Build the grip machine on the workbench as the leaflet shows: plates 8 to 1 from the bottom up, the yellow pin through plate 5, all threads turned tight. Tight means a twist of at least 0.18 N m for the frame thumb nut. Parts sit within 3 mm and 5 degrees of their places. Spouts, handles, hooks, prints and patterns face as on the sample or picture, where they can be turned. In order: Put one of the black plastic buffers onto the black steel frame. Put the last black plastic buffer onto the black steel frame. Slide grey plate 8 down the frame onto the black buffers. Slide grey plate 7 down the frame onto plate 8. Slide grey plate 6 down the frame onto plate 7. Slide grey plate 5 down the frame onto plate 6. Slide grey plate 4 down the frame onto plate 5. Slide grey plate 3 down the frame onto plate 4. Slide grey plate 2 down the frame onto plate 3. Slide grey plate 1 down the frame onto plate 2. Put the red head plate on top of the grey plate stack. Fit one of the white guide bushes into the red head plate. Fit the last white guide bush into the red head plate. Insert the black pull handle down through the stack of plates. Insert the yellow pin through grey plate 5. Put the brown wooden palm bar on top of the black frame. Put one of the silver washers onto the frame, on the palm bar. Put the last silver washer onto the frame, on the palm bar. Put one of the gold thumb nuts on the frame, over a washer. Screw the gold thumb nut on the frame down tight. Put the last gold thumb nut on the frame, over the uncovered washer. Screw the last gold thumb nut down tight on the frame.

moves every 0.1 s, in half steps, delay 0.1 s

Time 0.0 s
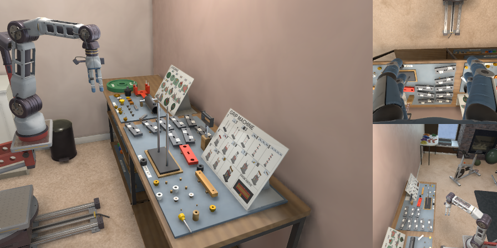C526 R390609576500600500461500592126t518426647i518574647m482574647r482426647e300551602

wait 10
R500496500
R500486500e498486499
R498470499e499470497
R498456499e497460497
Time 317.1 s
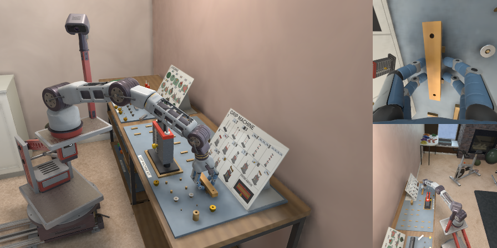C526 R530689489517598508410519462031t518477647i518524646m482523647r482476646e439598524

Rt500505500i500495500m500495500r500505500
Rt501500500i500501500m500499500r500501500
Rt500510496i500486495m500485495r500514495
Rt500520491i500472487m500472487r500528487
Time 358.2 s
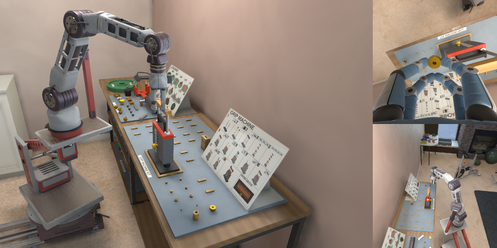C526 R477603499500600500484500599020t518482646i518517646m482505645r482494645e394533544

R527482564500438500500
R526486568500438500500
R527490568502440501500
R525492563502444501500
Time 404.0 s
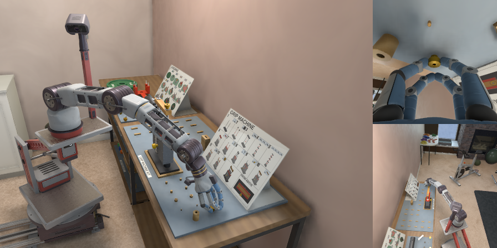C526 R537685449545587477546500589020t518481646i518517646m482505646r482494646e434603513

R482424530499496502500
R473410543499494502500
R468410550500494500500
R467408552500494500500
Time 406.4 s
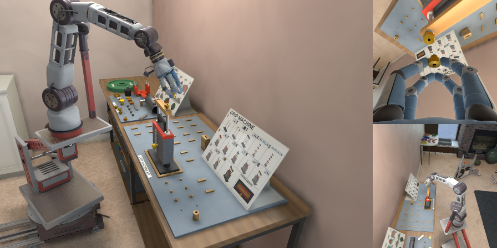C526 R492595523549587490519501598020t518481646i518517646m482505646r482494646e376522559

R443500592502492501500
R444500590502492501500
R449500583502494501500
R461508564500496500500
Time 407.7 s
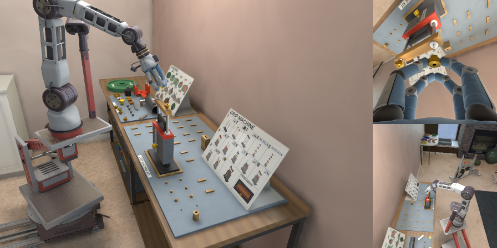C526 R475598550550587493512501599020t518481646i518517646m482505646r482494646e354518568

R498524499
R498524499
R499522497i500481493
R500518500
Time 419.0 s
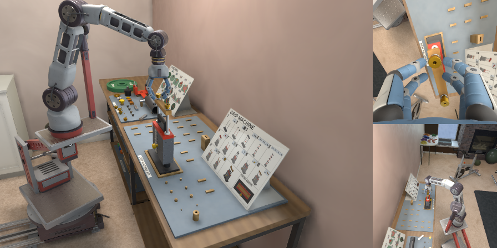C526 R473608546500600500595500530032t518476646i518524647m482523647r482477646e382524563

R515502512500378500500
R511500515500378500500
R507500515500378500500
R502500518500378500500
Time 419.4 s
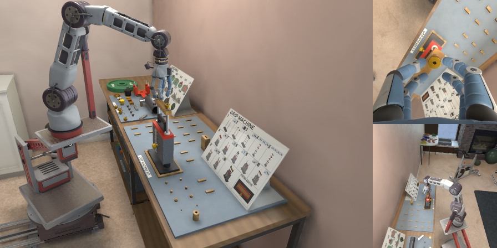C526 R475608548499600500547500588032t518476646i518524647m482523647r482477646e385525563

R499500519501378498500
R497498518501378498500
R494498517500378500500
R488500515500378500500
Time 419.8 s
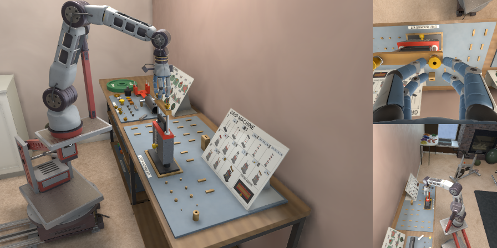C526 R475608552500600500452500588032t518476646i518524647m482523647r482477646e385525564

R487502512500386500500t500501500i500498500m500498500r500501500
R491500507500426500500t500505500i500495500m500495500r500505500
Rt500508500i500495500m500495500
Rt500505500i500495500m500495500r500505500
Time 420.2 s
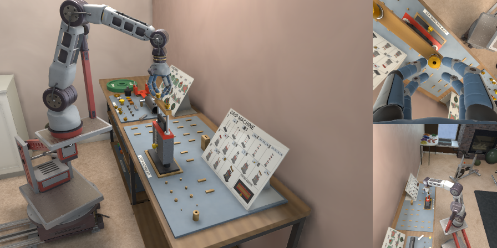C526 R473608554500600500409500540027t518479646i518521647m482521647r482479646e383524565

R500500500500500500500t500499500i500495500m500495500r500505500
Ri500499500m500495500r500505500
Rt500506498i500493497m500494498r500506498
Rt500512496i500485494m500488494r500511495
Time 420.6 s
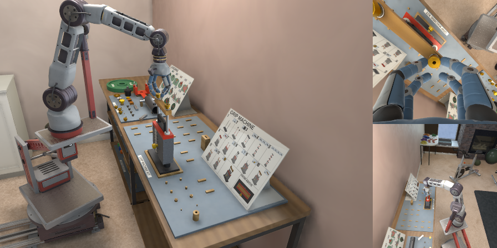C526 R473608554500600500408500540024t518479647i518519647m482515647r482485646e382524565

R503500499500508500500t500516494i500479491m500483491r500516492
R507500494500548500500m500487494
R511500489500594500500t500515495r500508497
R511500487500616500500
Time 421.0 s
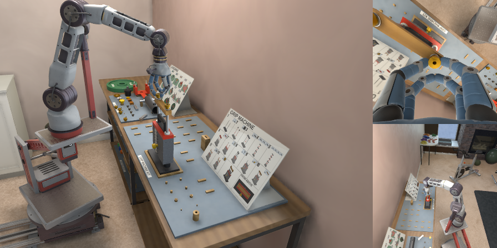C526 R474608553500600500420500560020t518482646i518518646m482506642r482494642e383524565

R510500485500620500500
R505500482500622500500
R501500481500622500500
R498500482500622500500
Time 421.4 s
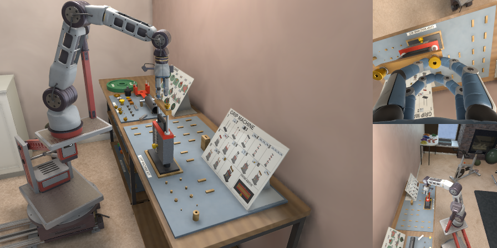C526 R476608551500600500483500599020t518482646i518518646m482506642r482494643e385525564

R494500483500622500500
R489500483500622500500
R486500486500622500500
R485500490500622500500
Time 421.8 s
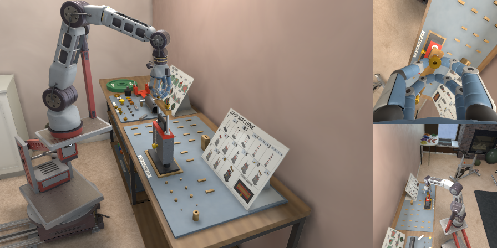C526 R474608547500600500573500568020t518483646i518518646m482506642r482494643e384525563

R483500494500622500500
R482500497500622500500
R482500502500622500500
R483500504500620500500
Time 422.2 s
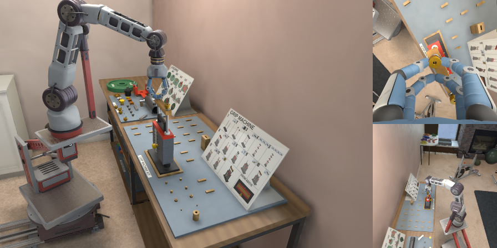C526 R471608545500600500599500487020t518483647i518518646m482506642r482494643e381524563

R484500509502620501500
R487500512500622500500
R488500515500622500500
R494500517500622500500
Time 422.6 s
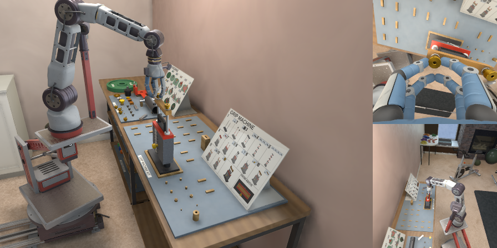C526 R468608547500600500563500422020t518482647i518518646m482506642r482494643e378523564

R495500518500622500500
R500500517500622500500
R504500517500622500500
R509500516500622500500
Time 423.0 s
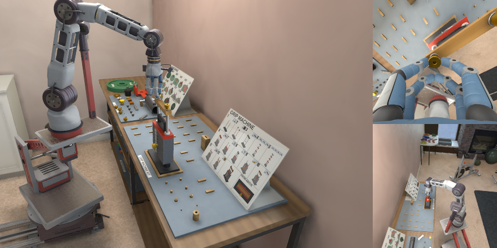C526 R467608551500600500481500402020t518482647i518518646m482506642r482494643e377522565

R512500513500622500500
R515500510500622500500
R514500508500614500500
R509500504500574500500
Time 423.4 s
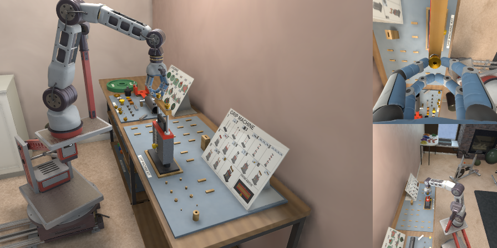C526 R470608554500600500408500462020t518482647i518518646m482506642r482494643e379523566

hold
R500500500500506500500
hold
hold
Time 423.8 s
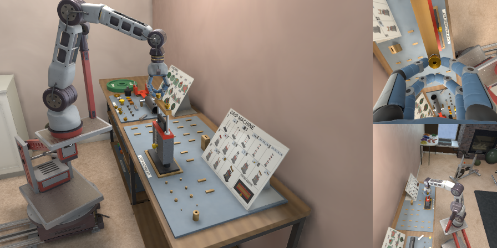C526 R471608554500600500401500483020t518482647i518518646m482506642r482494643e380523566

Rt501511496i499484495m500494498r500506498
Rt500504498i500495498m500498499r500502499
Rt500499500i500501500m500501500r500499500
hold
Ri500501500m500501500r500499500
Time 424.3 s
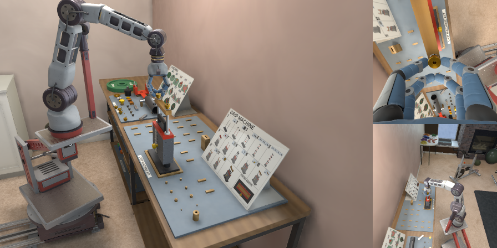C526 R471608554500600500401500483022t518481647i518519647m482506643r482493643e380523566

Rt500499500i500501500m500501500r500499500
Rt500497500i500503500m500503500r500497500
Rt500494500i500505500m500510502r500491502
Rt500496500i500504500m500512503r500488503
Rt501499500i500502500m500512503r500489503
R500500500500492500500m500508502r500492502
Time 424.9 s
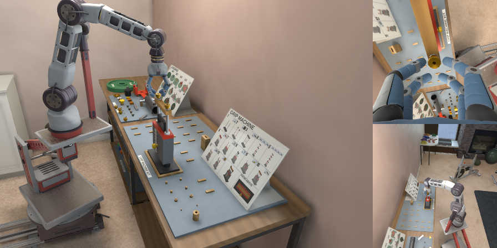C526 R471608554500600500401500483033t518475647i518524647m482516645r482483645e380523566

R493500497500450500500
R487500495500406500500m500503501
R485500490500384500500r500498500
R488500487500380500500
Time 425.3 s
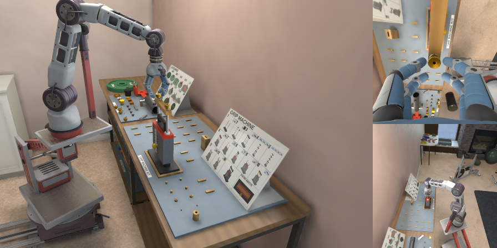C526 R469608554500600500418500442032t519476647i518524647m482523646r482478646e379523566

R489500483500378500500
R494500483500378500500
R498500482500378500500
R502500484500378500500
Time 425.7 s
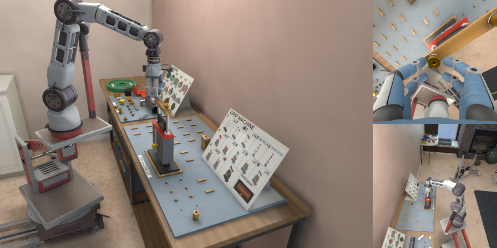C526 R467608550500600500492500400032t519476647i518524647m482523646r482476646e377522565

R505500482500378500500
R508500484500378500500
R512500485500378500500
R515500489500378500500
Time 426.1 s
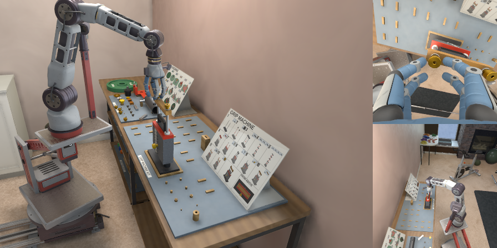C526 R468608547500600500572500430032t519476647i518524647m482523646r482476646e378523564

R517500494500378500500
R518500498500380500500
R519500501500380500500
R518500505500378500500
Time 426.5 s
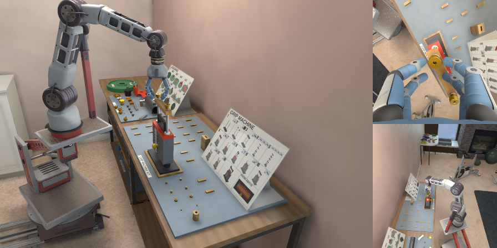C526 R472608545500600500600500510032t519476647i518524647m482523646r482476646e382524563

R516500508500378500500
R515500512500378500500
R511500515500378500500
R508500518500378500500
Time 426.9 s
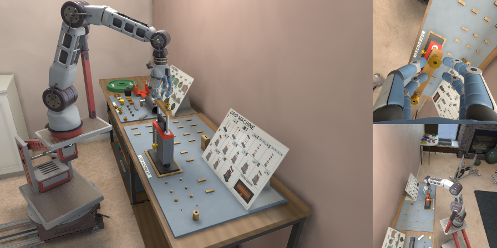C526 R475608547500600500564500576032t519476647i518524647m482523646r482476646e385525563

R502500518500378500500
R500500517500378500500
R495500518500378500500
R494500517500380500500
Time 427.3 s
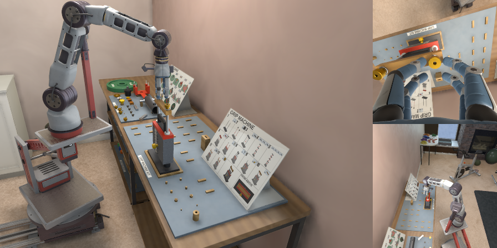C526 R476608551500600500471500596032t519476647i518524647m482523646r482476646e385525564

R488500515500380500500
R487500512502386501500t500503500i500498500m500499500r500501500
R491500507502426501500t500506500i500495500m500495500r500505500
Rt500506500i500495500r500508500
